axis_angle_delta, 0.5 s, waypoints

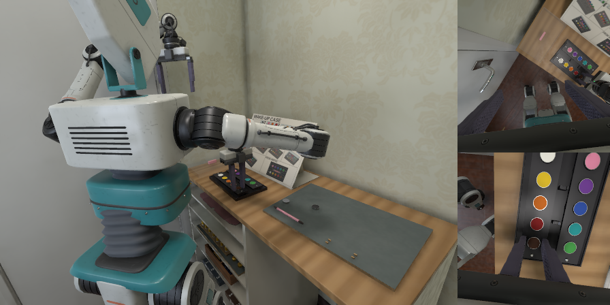R 327 -237 38, 0 0 -100, 69 -72 0, 32. L 439 37 436, 0 0 -100, 0 -100 0, 128. Base. Camera -470 -430 480, 91 26 -33, 25 -97 -7

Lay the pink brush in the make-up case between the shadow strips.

right position: -0.1 -0.2 1.0; rotation: -0.70 0.21 -0.68 0.1; gripper: 3.2
base: 0.0 0.0 0.0
